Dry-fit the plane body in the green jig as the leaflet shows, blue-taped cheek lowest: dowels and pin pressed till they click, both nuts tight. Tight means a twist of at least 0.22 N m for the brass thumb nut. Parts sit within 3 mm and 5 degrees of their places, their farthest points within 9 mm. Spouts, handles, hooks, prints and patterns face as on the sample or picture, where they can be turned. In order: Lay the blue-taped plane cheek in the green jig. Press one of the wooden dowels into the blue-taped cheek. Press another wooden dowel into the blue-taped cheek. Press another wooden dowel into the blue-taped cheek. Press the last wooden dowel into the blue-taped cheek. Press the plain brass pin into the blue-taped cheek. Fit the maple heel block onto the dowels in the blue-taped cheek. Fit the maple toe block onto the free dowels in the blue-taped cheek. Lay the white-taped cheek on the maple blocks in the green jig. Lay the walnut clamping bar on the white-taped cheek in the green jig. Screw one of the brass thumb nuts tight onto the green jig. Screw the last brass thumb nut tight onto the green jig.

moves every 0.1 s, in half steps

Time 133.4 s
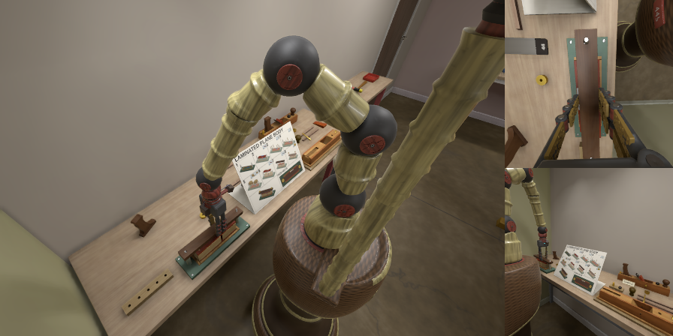C544 R464702375501600500573499432039e516542366

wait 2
R506498500
R507500499
R508504500
R508508500
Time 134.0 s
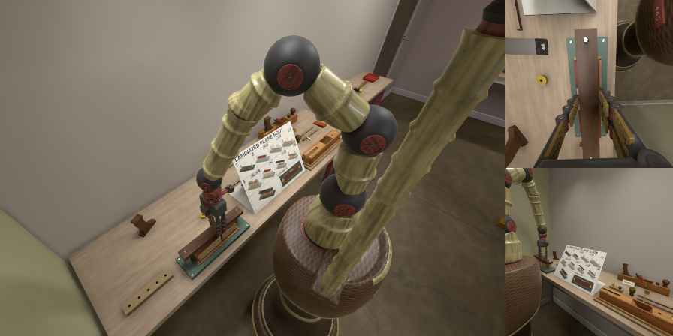C544 R465702375500600500573500431039e516542366

R507510499497498500500
R507508499
hold
hold
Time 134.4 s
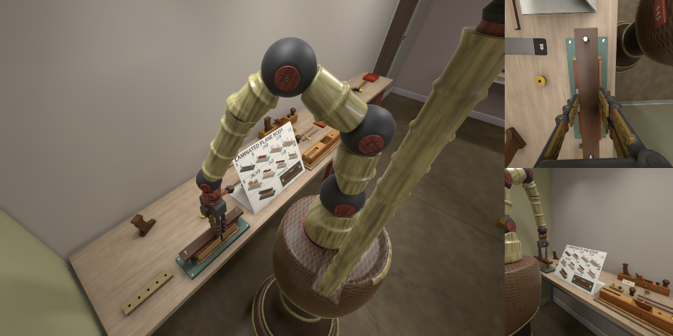C544 R465703375501600500573499431039e515542367

R503496500500500500500
hold
hold
hold
R503496500500500500512
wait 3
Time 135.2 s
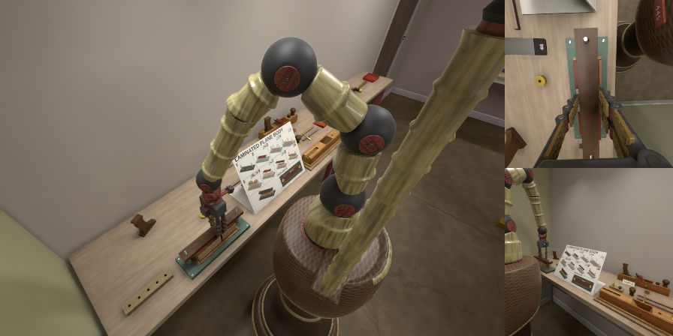C544 R465703375501600500573499431041e515542367

hold
hold
hold
hold
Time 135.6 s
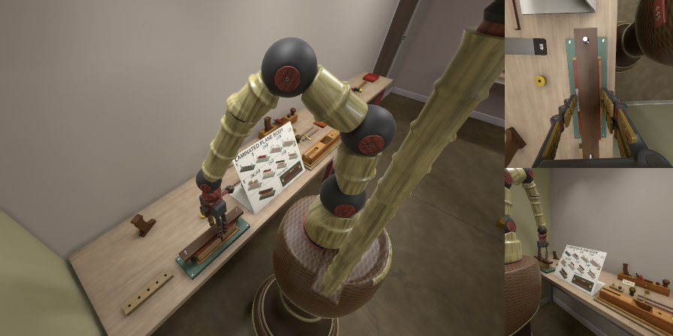C544 R465703375501600500573499431051e515542367

R506492500499500501500
R506482500499498501500
R503454506499492501500
R496430513499484501493
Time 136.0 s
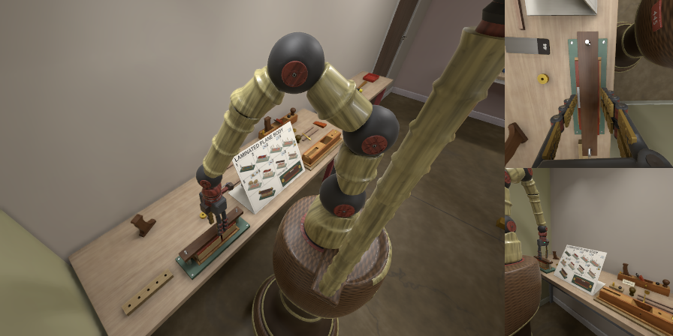C544 R464697376500600499575499434051e518540366

R482420533500462500500
R468426552500438500500
R452442574501418499500
R444460585503408500500
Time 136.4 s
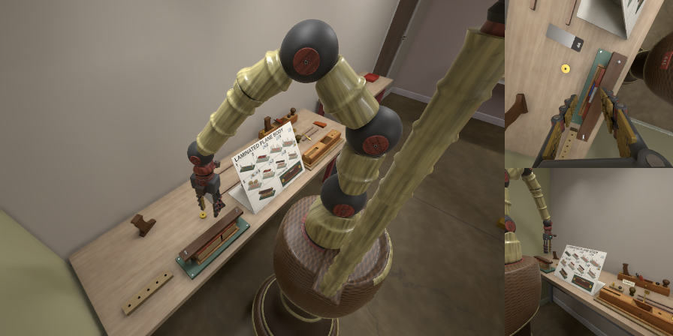C544 R457684387501600499597499475047e524535369

R442490586503404500500
R446518582501404501500
R458554565501404501500
R469580548503406503500
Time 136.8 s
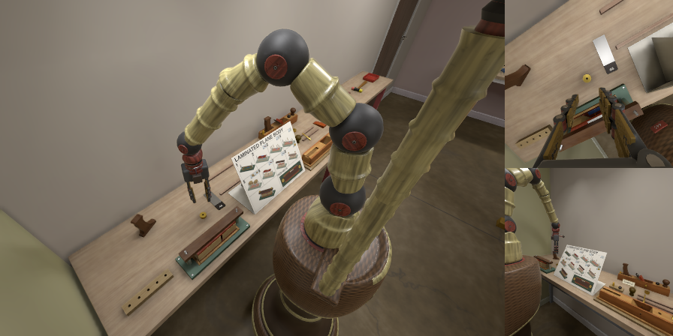C544 R446690402501600498591500541044e513541377

R484596527504418501500
R493594516503436503500
R500580506501462501500
R503562500501484501500
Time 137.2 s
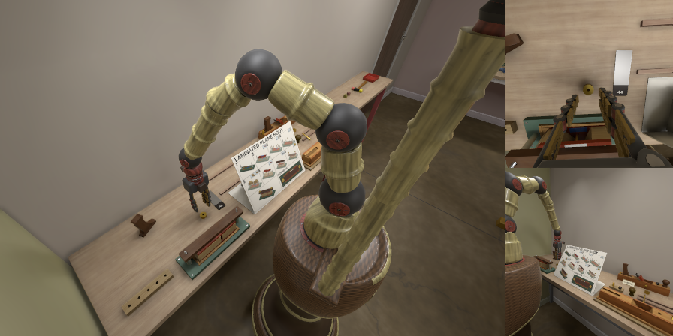C544 R444708405501600499569500573044e502552383

R503538500
R504518499
R503504500
hold
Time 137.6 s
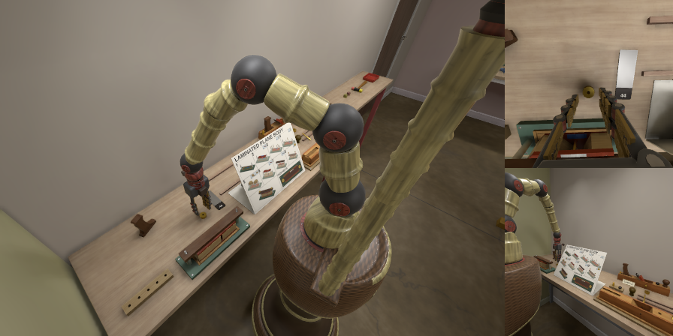C544 R444712405501600500568500573044e499556384

hold
hold
R503502500
R503510500
R503522500500498503500
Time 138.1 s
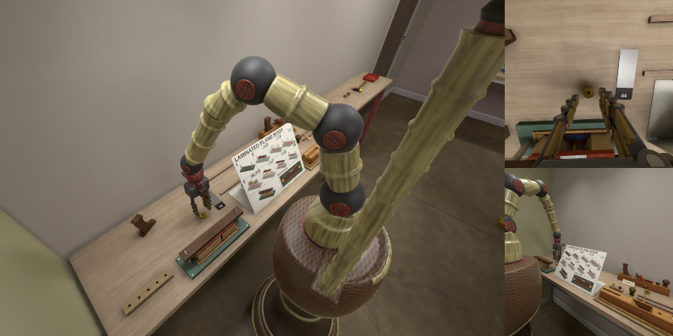C544 R444714405501600500568500573044e498557384

R503532500
R503538500
R503536500
R501526501
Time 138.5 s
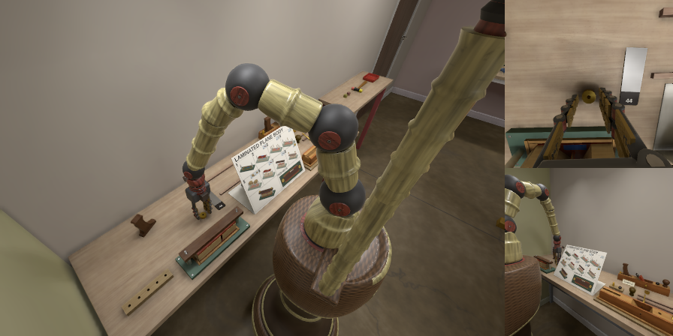C544 R444720405500600500568500574044e495561385

R503514500
R503504500
hold
hold
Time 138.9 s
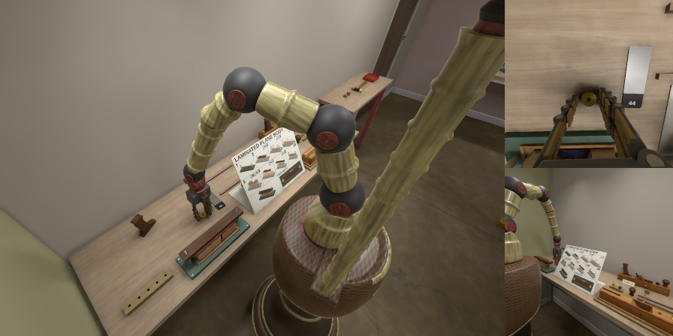C544 R444724405500600500568500574044e494563386

R501496501500500500478
hold
hold
hold
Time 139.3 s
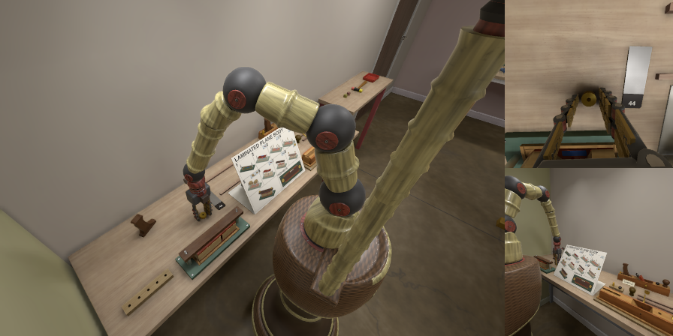C544 R444724405500600500568500574044e494563386

hold
hold
hold
hold
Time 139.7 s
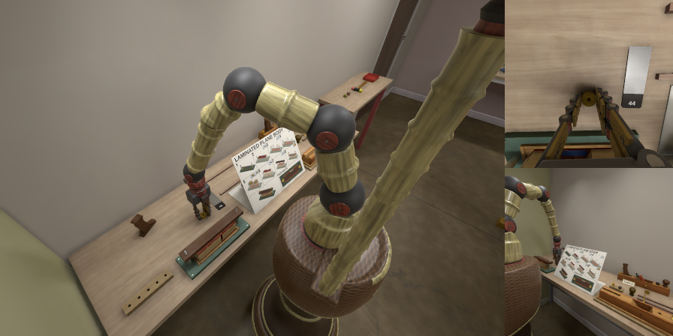C544 R444724405500600500568500574031e494563386

hold
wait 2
R503496500500500500490
hold
hold
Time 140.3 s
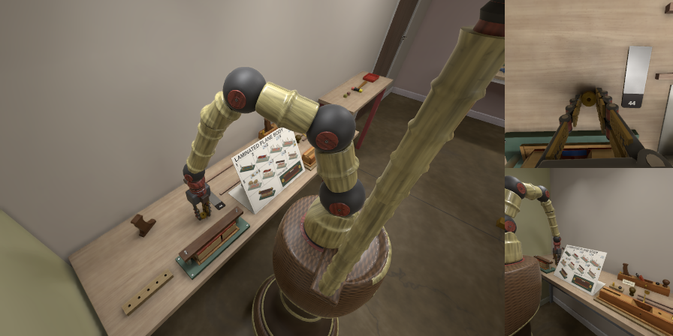C544 R444724405500600500568500574030e494563386

hold
hold
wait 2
R504488501
R503474500
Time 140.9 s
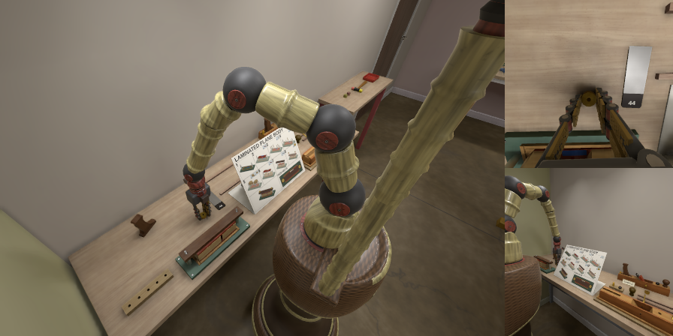C544 R444724405500600500568500574030e494563386

R503450497
R504428493500498500500
R503408483500492500500
R504396470500486500500
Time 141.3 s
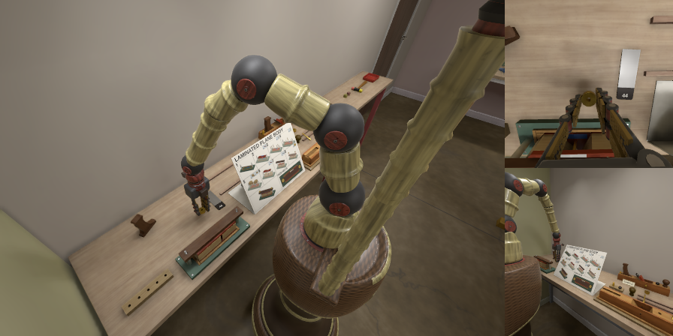C544 R444713404499600500567500574030e501554382

R501396453500480500500
R503402438499478499500
R501412422499476499500
R500420412499476499500
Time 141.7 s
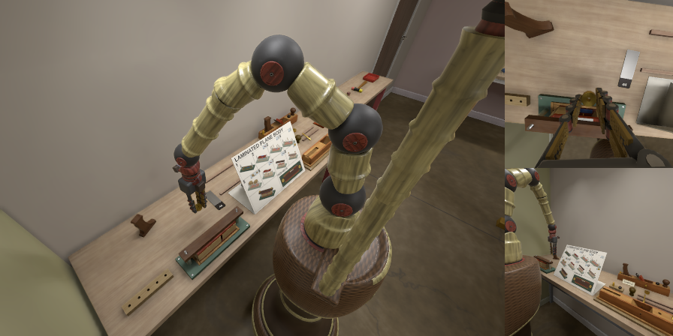C544 R444691391499600501555500584030e512542373

R503432404499476499500
R501440400499476499500
R501450394497476500500
R503462390497476500500
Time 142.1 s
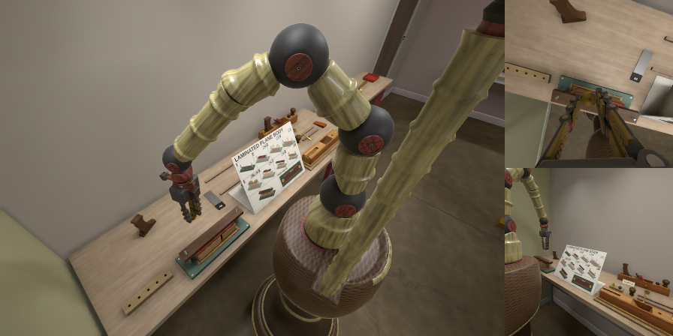C544 R444680374499600501542499591030e519536363

R503486390497476500500
R501512394499478499500
R501546417499482499500
R500568443497488500500
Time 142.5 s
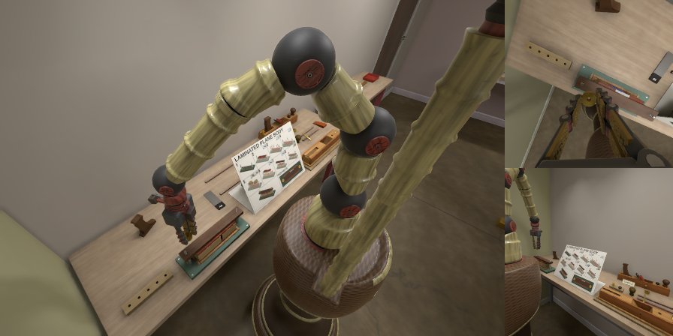C544 R443681351500600501526499597030e518536355

R503568472
R504552490
R504530499
R506514500
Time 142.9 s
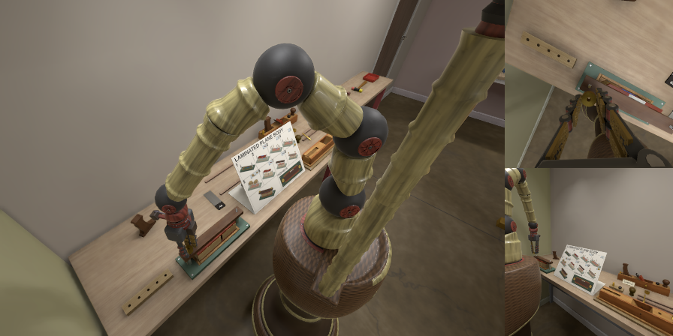C544 R444692347500600500524500597030e511541353

R503502500
hold
R501498499
hold
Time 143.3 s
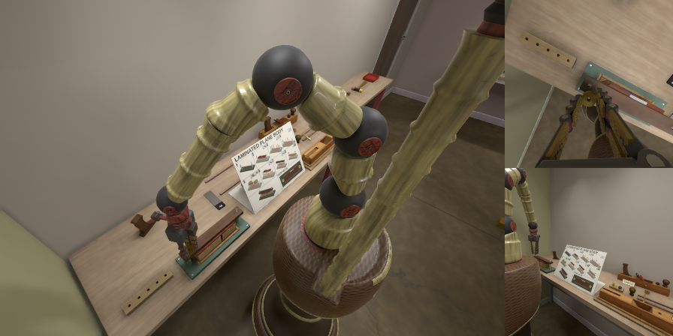C544 R444693347500600500524500597030e511542353

hold
hold
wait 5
R500496503
R497496503
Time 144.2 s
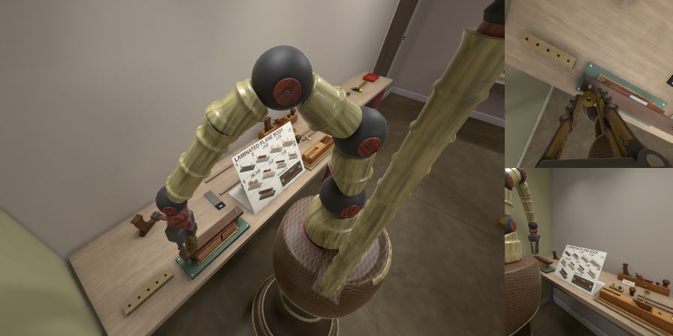C544 R443693347500600500524500597030e510542353

R493498504
R492498506
R493498507501500499500
R494496506
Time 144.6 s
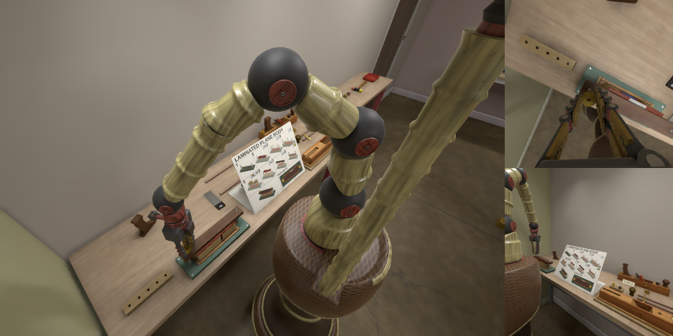C544 R441693348500600500524500597030e509543353

R493498504
R493498504
R494500506
R497500503
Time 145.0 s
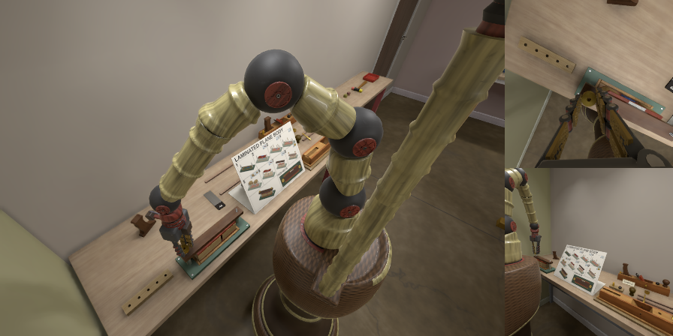C544 R439694349501600500524500597030e507544354

R501504501
R503508500
R504508501
R501508501
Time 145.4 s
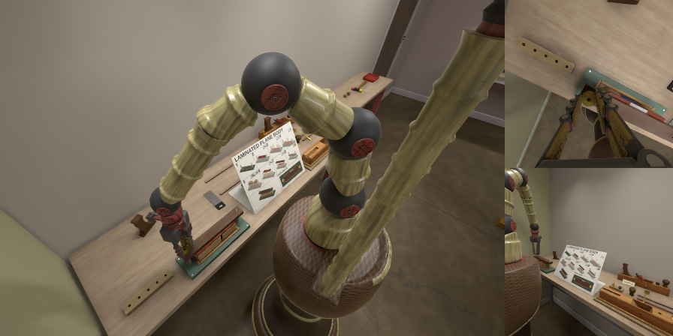C544 R439696349501600500524500597030e506545354

R501508501
R503508500
R503504500
hold
hold
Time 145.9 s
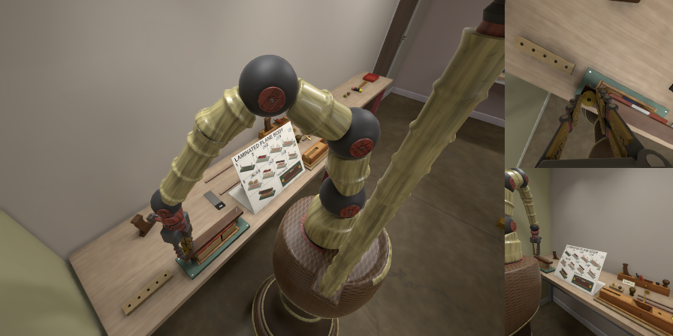C544 R439698349500600500524500597030e504546354

R504500501500544500500
R504500501500590500500
R504500501500614500500
R504500501500616500500
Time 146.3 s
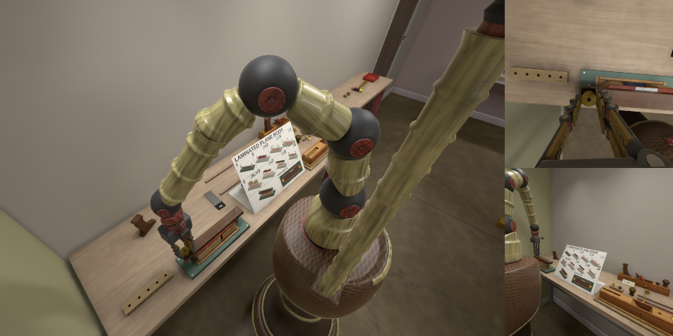C544 R439698348501600500567499574030e504546354

R504500501500616500500
R504500501500616500500
R504500501500616500500
R504500501500616500500
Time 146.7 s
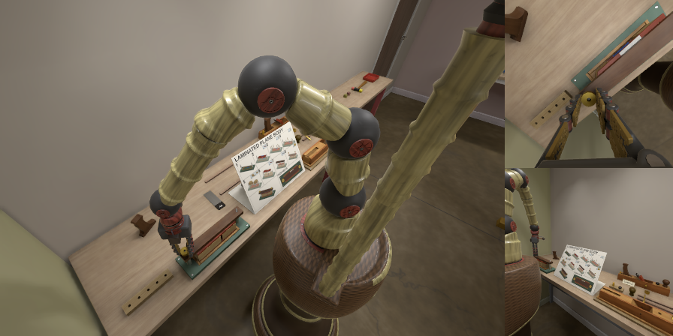C544 R439698348501600500599499513030e504546353

R504500501499616501500
R504500501499616501500
R504500501501616501500
R504500501501618501500
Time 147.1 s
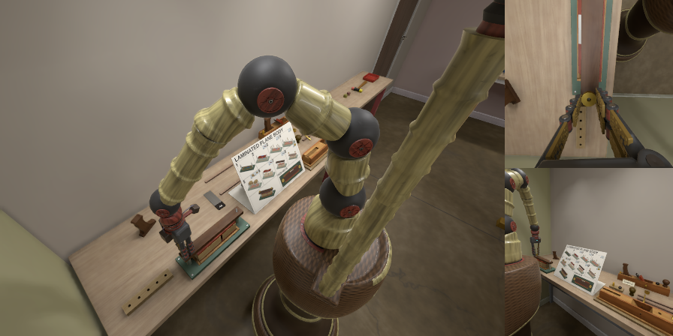C544 R439698349501600500571499429030e504546354

R504500501501618501500
R506500500501616501500
R506500500501616501500
R506500500501616501500
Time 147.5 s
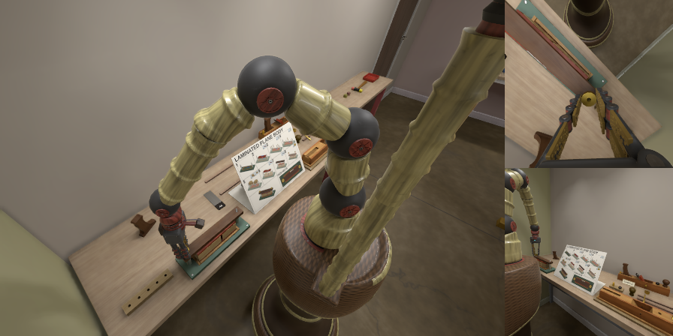C544 R439698349502600500497500400030e504546354

R506500500501616501500
R506500500501616501500
R506500500500616500500
R506500500500616500500
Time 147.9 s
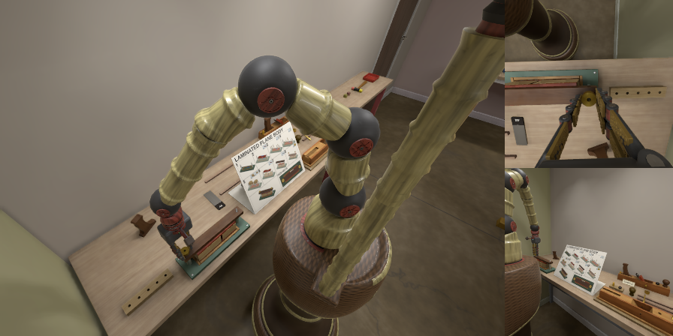C544 R439698349501600500432501426030e504546354

R504500499500618500500
R504500499500618500500
R504500499500616500500
R503500500500616500500
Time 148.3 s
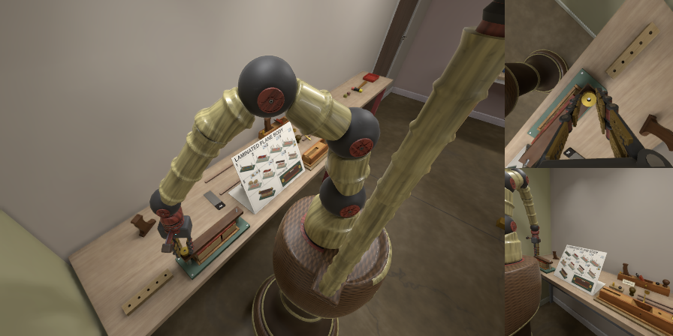C544 R439698349501600500400501499030e504546354

R503500500500616500500
R503500500500616500500
R503500500501616501500
R503500500501610501510
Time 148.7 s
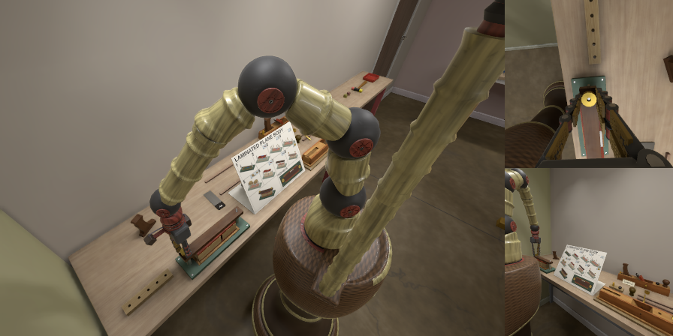C544 R439698349501600500438501579030e504546354

R503500500499572501509
R503500500499530501500
hold
hold
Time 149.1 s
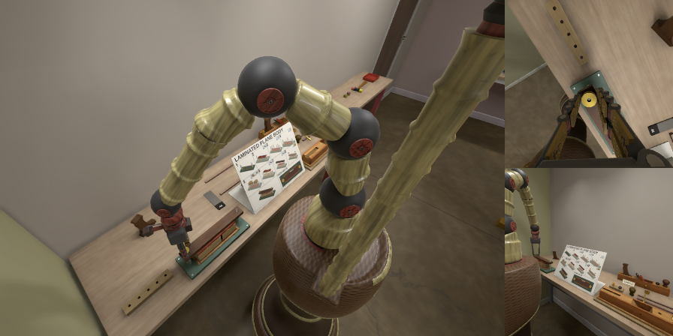C544 R439699349501600499466501594039e504547354

hold
R504496501
hold
hold
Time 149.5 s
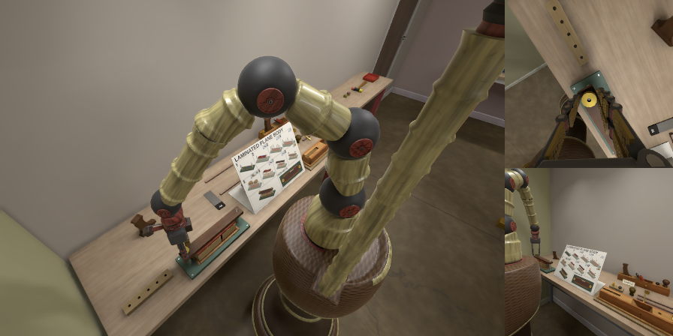C544 R439698349501600499466501594039e504546354

hold
R503496500500454500500
R503496500500410500500
R503496500500386500500
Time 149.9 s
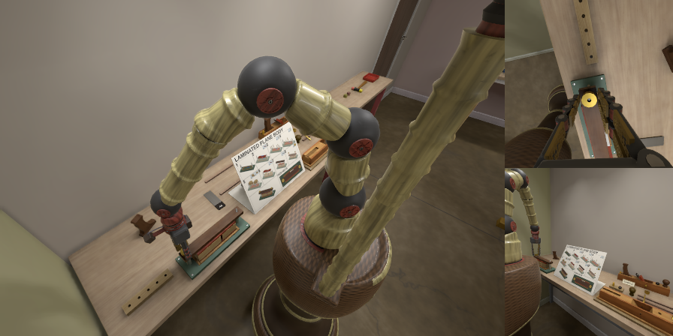C544 R439698348501600500432501573039e504546354

R504496501500386500500
R504496501500384500500
R503496503500384500500
R501498501500384500500
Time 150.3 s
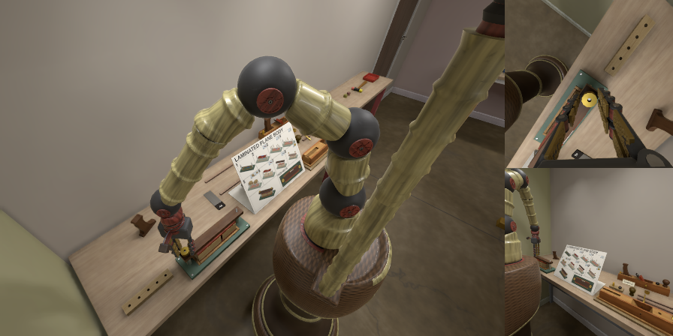C544 R439698349501600500401501510039e504546354

R503498500500386500500
R503496500500386500500
R503496500500384500500
R503496500500384500500
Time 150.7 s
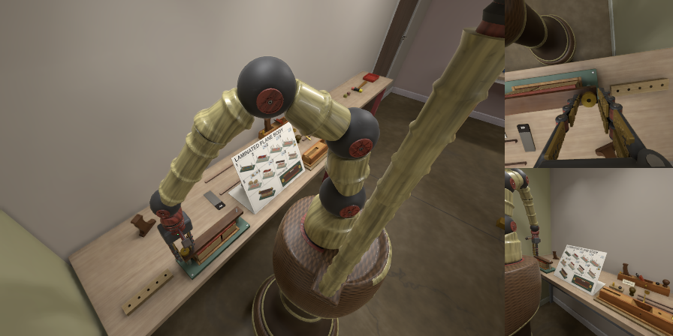C544 R439698349501600500424501435039e504547354

R504498501500384500500
R503496503500386500500
R501496501500386500500
R503496500500384500500
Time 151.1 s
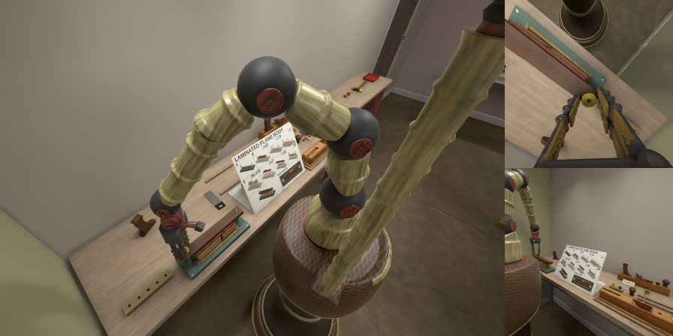C544 R439698349501600500506500400039e504546354

R503498500500384500500
R503496500500386500500
R503496500500386500500
R504496501500384500500
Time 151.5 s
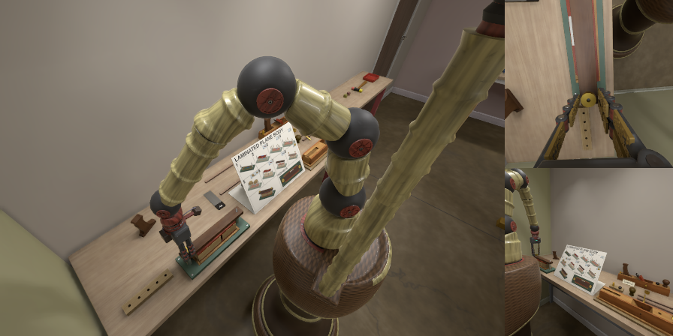C544 R439698348501600500577499436039e504546353

R504498501500384500500
R501496501500384500500
R501496501500384500500
R503496500500386500500
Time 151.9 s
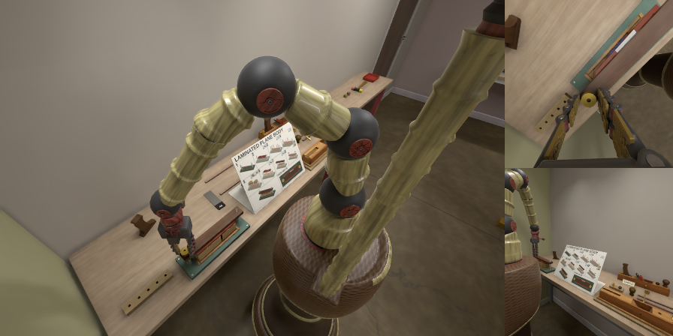C544 R439698349501600500599499513039e504546354

R503498500500386500500
R503496500500384500500
R503496500500384500487
R504496501500386500500
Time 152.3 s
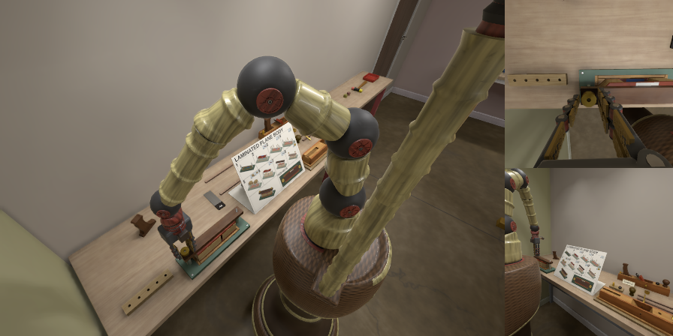C544 R439698349501600500567499575039e504546353

R504496501500392500500
R503496500500430500500
R503496500500472500500
hold
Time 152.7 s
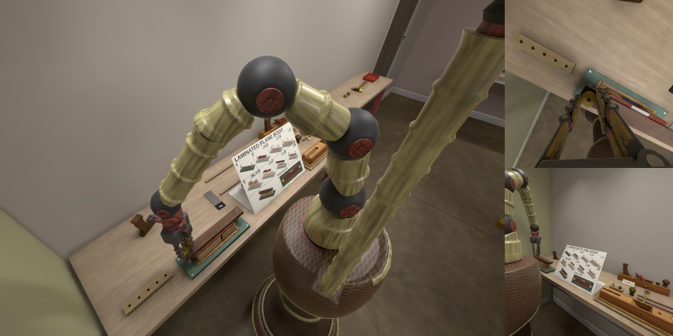C544 R439698349501600500521499598031e504546353

hold
hold
hold
R503498500499546501500
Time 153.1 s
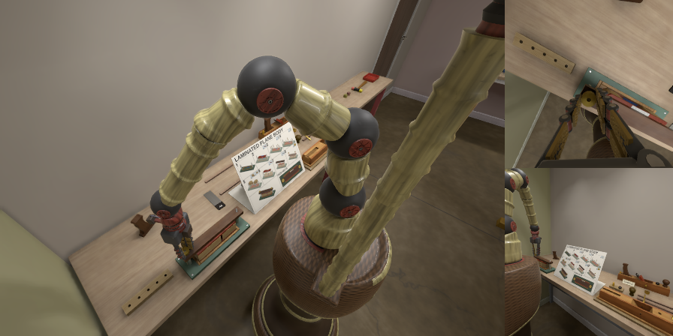C544 R439698349501600500523499597030e504546353

R503498500499590501500
R501498501499614501500
R501498501499614501500
R503498503500616500500
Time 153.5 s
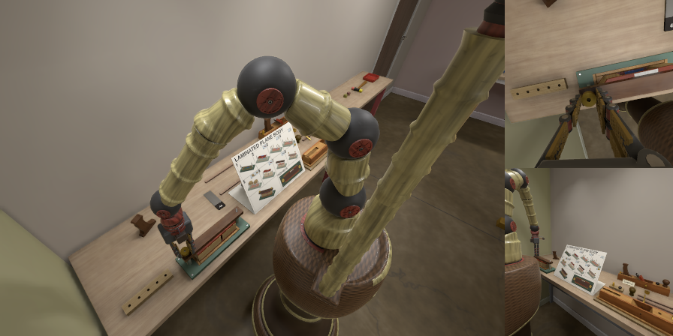C544 R439698348501600500585499552030e504546353

R503498503499616501500
R504498501500616503500
R504498501501616501500
R504498501500616500500
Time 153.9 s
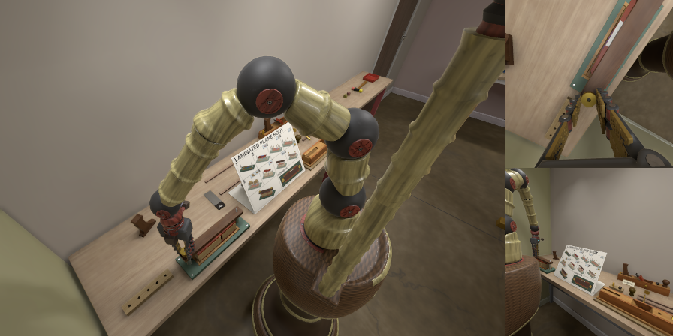C544 R439698348501600500596499473030e504546353

R504498501499614501500
R504498501500614500500
R504498501500616500500
R504498501501616501500
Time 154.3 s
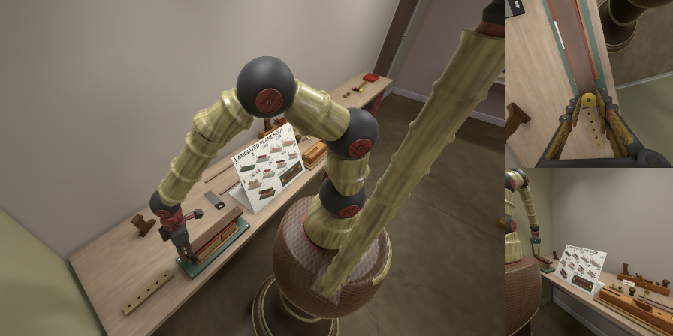C544 R439699349501600500546499411030e504546354

R504498501501616501500
R506498500500616500500
R506498500500616500500
R506498500500614500500
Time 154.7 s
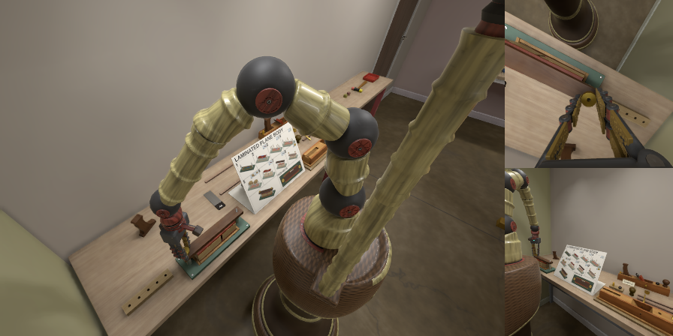C544 R439699349501600500476500403030e504546354

R506498500500614500500
R506498500500616500500
R506498500500616500500
R506498500500616500500
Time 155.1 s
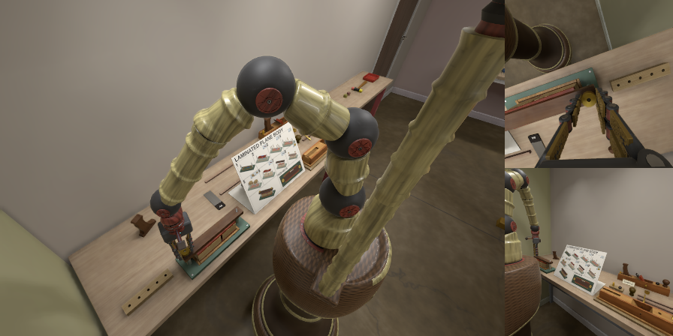C544 R439699349501600500409501460030e504546354

R504498499500614500500
R504498499500614500500
R504498499500616500500
R504498499500616500500
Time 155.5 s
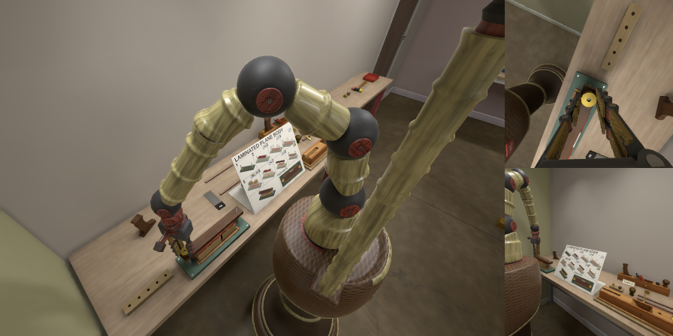C544 R439699349501600500408501539030e504546354

R504498499500616500500
R503498500500616500500
R503498500500608500510
R503498500500570500509
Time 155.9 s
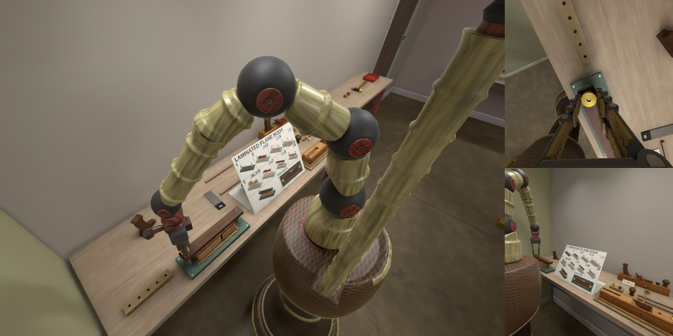C544 R439699349501600500461501592030e504546354

hold
R503498500500504500500
hold
hold
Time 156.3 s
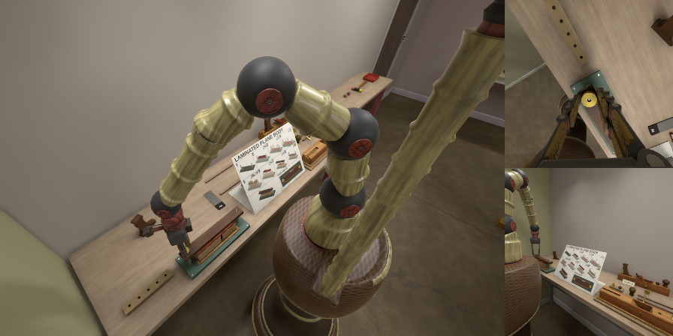C544 R439699348501600500466500594040e504547354

hold
hold
hold
hold
R503496500500454500500
